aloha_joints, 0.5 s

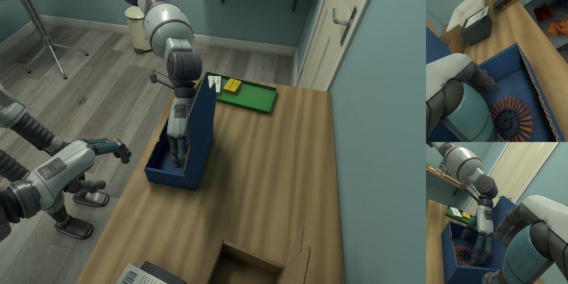R joints 61 74 -52 118 121 -29 -53, 611 -208 1018, 23 45 -86, 40 76 51, 59, tips 21 18 153, 30 98 154, 6 98 155. L joints 87 38 -83 94 86 -48 -31, 706 13 856, 6 0 -100, -18 98 -1, 108, tips 21 6 153, 29 -122 156, 6 -122 154. Torso joints 495. Base. Camera 915 -473 1529, -14 61 -78, 97 22 0
[1.522, 0.655, -1.457, 1.635, 1.507, -0.837, -0.547, 0.91, 0.021, 0.006, 0.153, 0.029, -0.122, 0.156, 0.006, -0.122, 0.154, 1.058, 1.288, -0.909, 2.057, 2.118, -0.499, -0.922, 0.50, 0.021, 0.018, 0.153, 0.030, 0.098, 0.154, 0.006, 0.098, 0.155, 0.495, 0.000, 0.000, 0.000]

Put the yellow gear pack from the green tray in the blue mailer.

[1.576, 0.833, -1.421, 1.766, 1.615, -0.903, -0.600, 0.65, 0.021, -0.008, 0.153, 0.030, -0.105, 0.155, 0.006, -0.108, 0.155, 1.061, 1.289, -0.909, 2.058, 2.115, -0.499, -0.918, 0.50, 0.021, 0.018, 0.153, 0.030, 0.098, 0.154, 0.006, 0.098, 0.154, 0.494, 0.000, 0.000, 0.000]
